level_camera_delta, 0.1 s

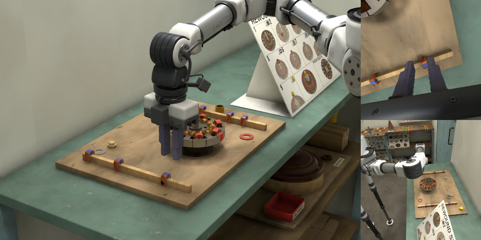R -21 568 1143, 0 100 0, 76 0 -65, 22. Base. Camera 656, 0 40 92, 100 0 0

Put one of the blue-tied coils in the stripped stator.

R489517483500486500500
